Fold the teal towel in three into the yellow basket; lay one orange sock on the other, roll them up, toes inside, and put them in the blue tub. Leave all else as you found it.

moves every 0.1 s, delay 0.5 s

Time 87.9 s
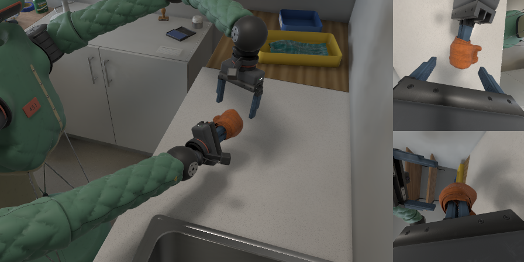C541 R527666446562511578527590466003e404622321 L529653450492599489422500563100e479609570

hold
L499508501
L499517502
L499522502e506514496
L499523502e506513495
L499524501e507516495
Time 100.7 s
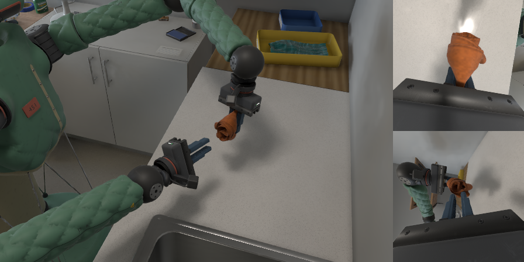C541 R510663425568508572524591466013e377636306 L531673453493599489421501561011e482618574

L513502566501488493500e484503545
L513501565501488493500e482504544
L513501565501488493500e481505542
R499498502 L513501566501488493500e480506541
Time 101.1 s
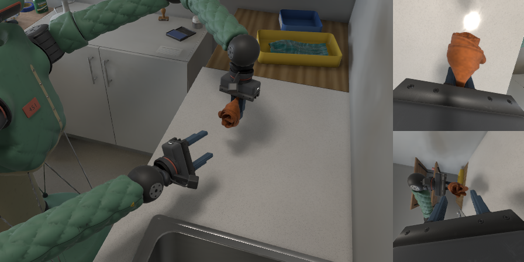C541 R510663425568509573524591466070e377635306 L535674473502599490415507551011e477616593

L513501566500489493500e480507539
L513501566501489493500e479508537
L513501567501488492500e479509535
L513501564501488492500e479510532
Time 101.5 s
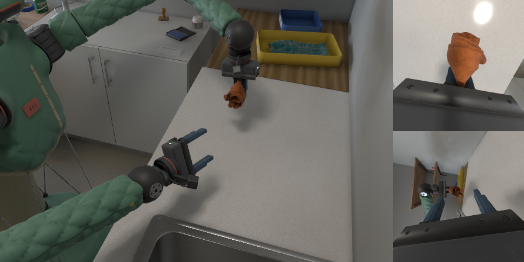C541 R510663425568509572524591466070e377635306 L541675501513599492408515536011e468616614

L513501565501488493500e479510530
L513502567501488493500e479512529
L513500566500488492500e479512527
L512501565500488492500e479514526
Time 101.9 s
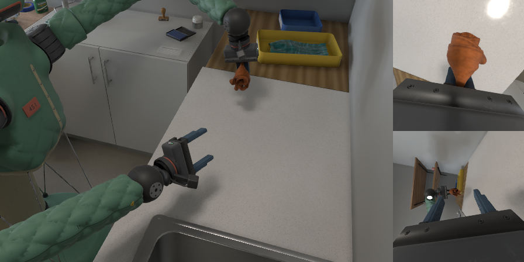C541 R510663426568509572524591466070e377635306 L548676532526596497405526519011e457619633

L512501567501488493500e479513524
L513501566501488493500e481513521
L513501565501488492500e482513519
L512501566501488492500e483513517
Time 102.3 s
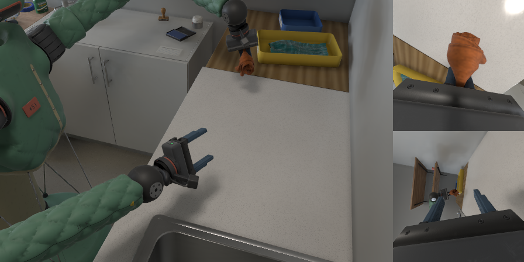C541 R510663426568509572524591466070e377635306 L554677560536593503407536503011e446623647

L512500566501489492500e485514515
L512500567501488492500e485513514
R499499500 L512500567501488492500e488511511
L512500565501488493500e490510509
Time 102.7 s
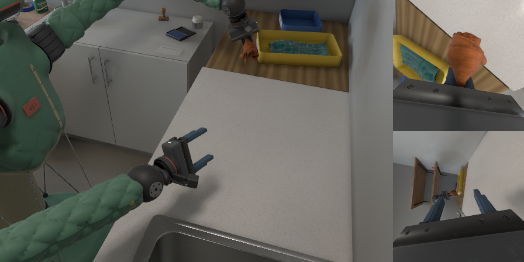C541 R510663426568509572524591466070e377635306 L560679588544589510412545488011e435628658

L511499562501489493500e493511507
L509499556501490493500e495508505
L507499543501492494500
L505499530501494496500
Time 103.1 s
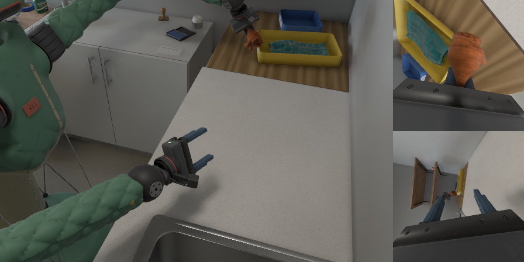C541 R510663426568509572524591466070e377635306 L565679613550585518419553476011e426634666

L502498514
L500498503500498499500
hold
hold
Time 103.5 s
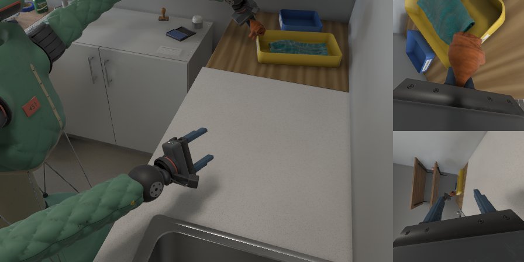C541 R510663426568509572524591466070e377635306 L570680639554579527428561466010e421638670

hold
hold
L498496499
L498496498
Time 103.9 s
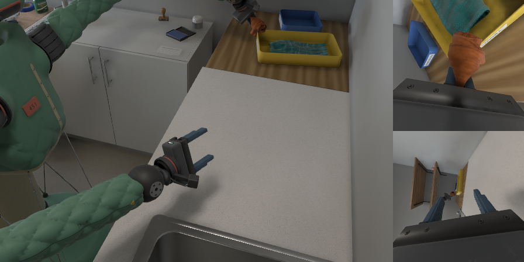C541 R510663426568509572524591466070e377635306 L570680641554579528430561464010e421638670

L498496498
hold
hold
hold
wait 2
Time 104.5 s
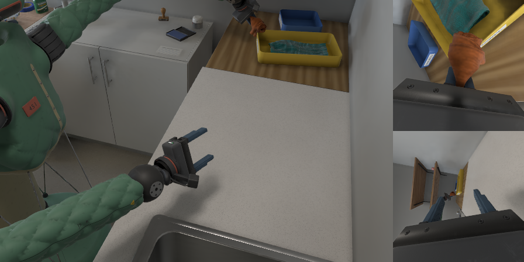C541 R510663426568509572524591466070e377635306 L570680641554579528430561464010e421638670

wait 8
B502502500
B506508500
B512517499
B518525499
B524533500
B528539500
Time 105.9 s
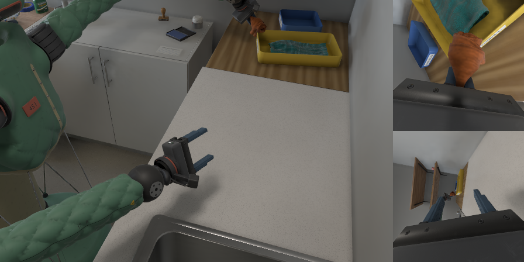C541 R510663426568508572524591466070e377635306 L570679641555579528430561464010e421638671

B532545499
B535548499
B537551499
B537552500
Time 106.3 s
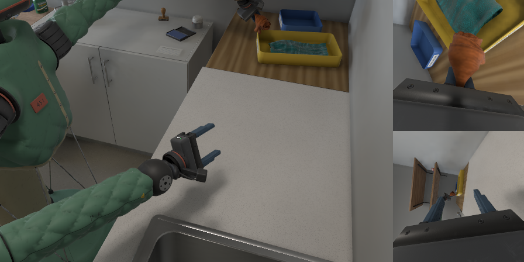C541 R519663435568509572524591466070e386634315 L579680650554579528430561464010e430638679

B537552500
B536550499
L498496498500500499500 B534547499
B531542500
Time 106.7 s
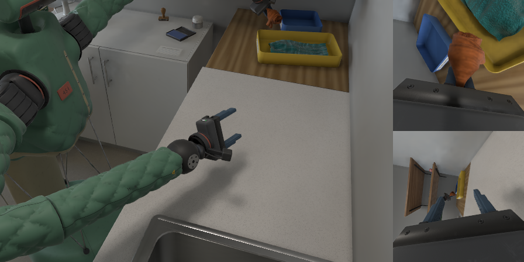C541 R536663453569509572524591466070e402635334 L596680667555579528429561465010e448638698

B527537500
B521530499
B515521500
B509513500
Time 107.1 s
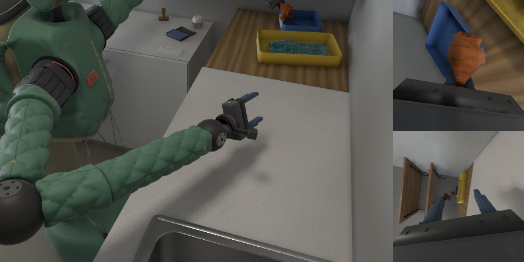C541 R553663472569509572524591466070e419635352 L615680686555579527429561465010e465638717

hold
hold
hold
hold
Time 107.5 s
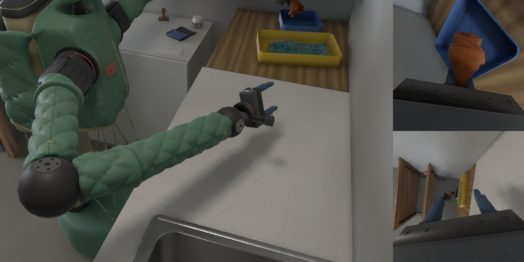C541 R564663484569509572524591466070e429635364 L626680698555579527429561465010e476638729

hold
hold
hold
hold
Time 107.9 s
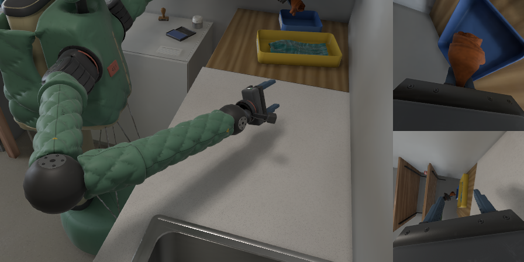C541 R564663484569508572524591466070e430635365 L626679698555579528429562465010e477638730

hold
hold
L499498499500500500500
hold
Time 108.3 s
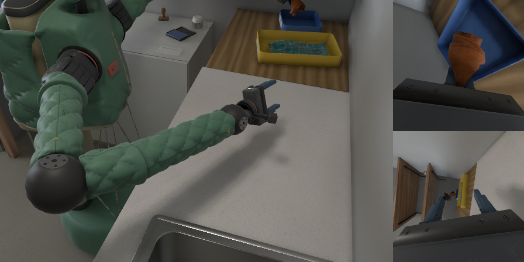C541 R565663485569509572524591466070e431635365 L627680699555579527429561465010e478638730

hold
hold
hold
hold
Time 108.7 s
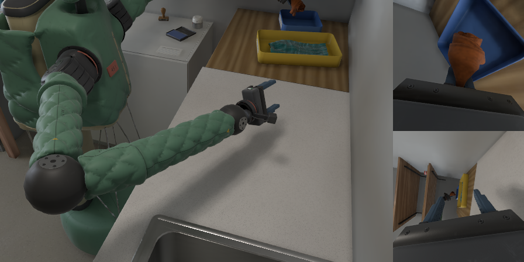C541 R565663484569509572524591466070e431635365 L626680699555579527429561465010e478638730

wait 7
L500499500
L506505504499499500500
L513511507499499502500
L516515508498499503500
L514518507498499504500
L510519506497499505500
L505518503497500505500
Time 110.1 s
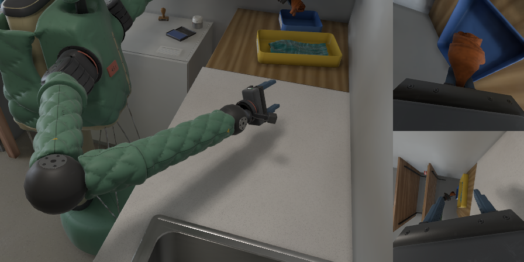C541 R565663484569509572524591466070e431635365 L628682700554580527428560464010e479638729

L501518501496500506500e517501489
L499519500496499507500
L499518499496499507500
L499517499497500507500
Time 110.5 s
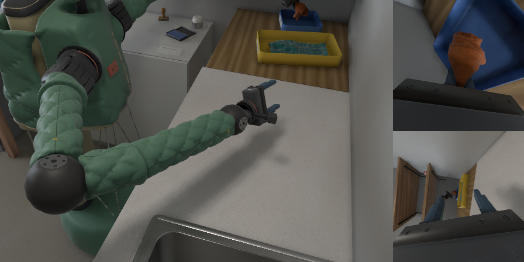C541 R565663484569509572524591466070e431635365 L634689703548584525425554463010e485639725

L499509499498500504500
L498501499
hold
hold
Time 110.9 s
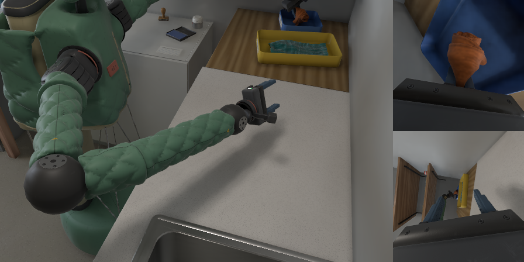C541 R565663484569509572524591466070e431635365 L635698703540589520420545460010e489640723

hold
L500498500500499501510
L499497500500499500517
L499496499
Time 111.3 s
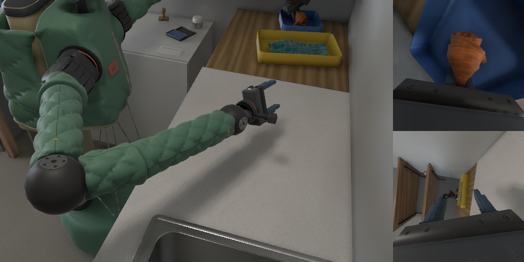C541 R565663484569509572524591466070e431635365 L635701703537591518418541459010e490641722

L498495499500500500523
L499494499
L499495499500500500514
L499496499
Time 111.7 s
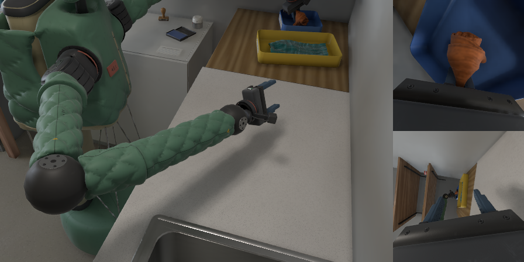C541 R565663484569509572524591466070e431635365 L635701703537591519419541459027e491641722

L498495499
L497489499501500498500
L496482498502500496500
L494476497503500494500e497494501
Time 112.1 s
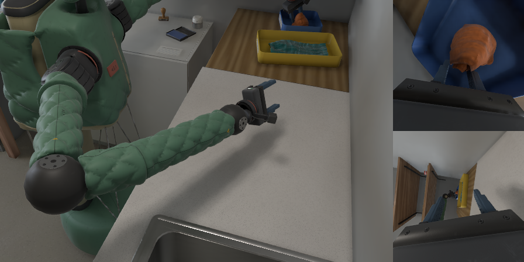C541 R565663484569509572524591466070e431635365 L635700703536591519419541459056e491641722

L493474497503500494500e495494502
L492474496503500493500e494495503
L490477494503500494513
L485481492503500494500
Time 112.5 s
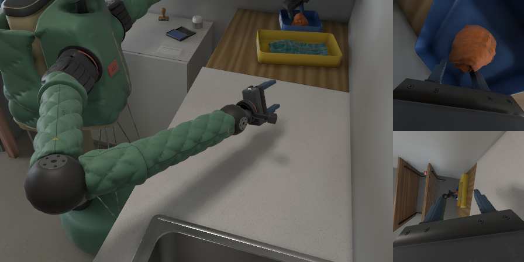C541 R565663484569509572524591466070e431635365 L634695703540589520420545460056e489640723

L481484490503500493524
L479488489503500494500
L480492490503500495500
L488495494
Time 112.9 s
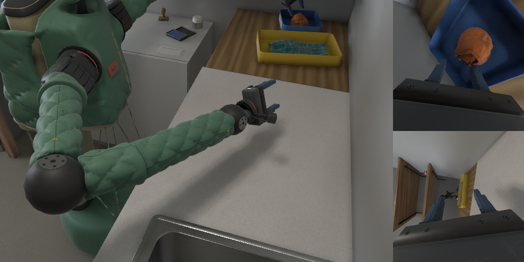C541 R565663484569509572524591466070e431635365 L630685701548584524425554462056e483638726

hold
hold
hold
L498498499
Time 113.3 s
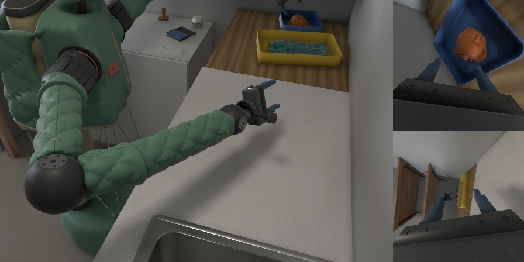C541 R565663484569509572524591466070e431635365 L623682697555579527429561464080e476640731

hold
hold
L498498500
hold
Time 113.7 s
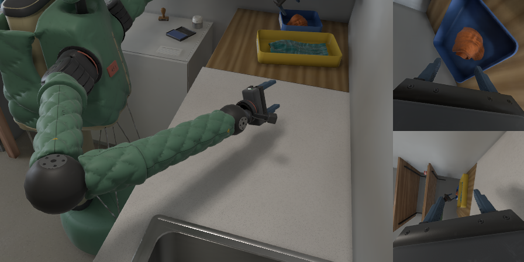C541 R565663484569509572524591466070e431635365 L622682697555579528430562464080e475640731

hold
hold
L492497491500500500503
L484496481500500500508
L476496473e499497500
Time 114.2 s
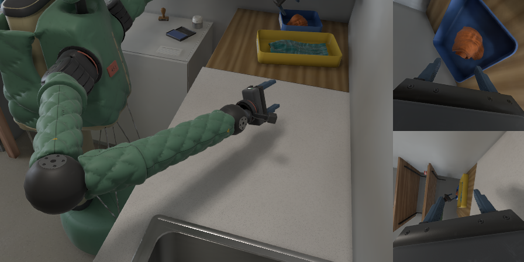C541 R565663484569509572524591466070e431635365 L622682697555579528430562464080e475640732

L472496469500500500507e497496501
L471496467
L471497466500500500505
L472498467
L473497469
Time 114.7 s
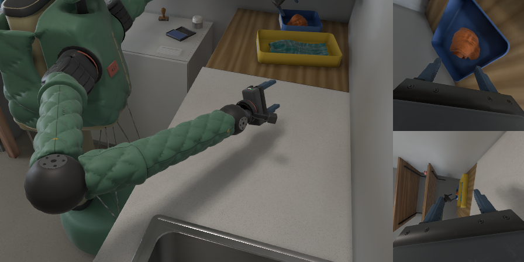C541 R565663484569509572524591466070e431635365 L616681690555579528430561464088e473640733

L478497474e504495497
L483497481
L490498489
L496499496500500500503
